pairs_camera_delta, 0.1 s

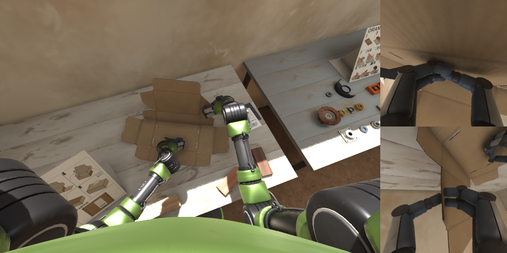R 75 -87 874, -56 1 83, -63 64 -44, 0, tips 0 -8 129, 12 7 128, -12 7 131. L -61 70 966, 39 -25 89, -91 -26 33, 0, tips 0 2 126, 12 3 118, -12 -1 128. Base. Camera 902, 0 -44 -90

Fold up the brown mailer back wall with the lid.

R: position x=+6 y=-21 z=+16 rotation rx=+0.0 ry=-10.4 rz=-11.3 thumb thumb_x=+0 thumb_y=+12 thumb_z=-8 index index_x=+0 index_y=-14 index_z=-9 middle middle_x=+0 middle_y=-10 middle_z=-6 | L: position x=-3 y=+7 z=+11 rotation rx=+0.1 ry=+0.0 rz=-0.1 thumb thumb_x=+0 thumb_y=-11 thumb_z=-8 index index_x=+0 index_y=+2 index_z=+8 middle middle_x=+0 middle_y=+7 middle_z=-5 | base forward=+0 left=+0 turn_left=+0.0
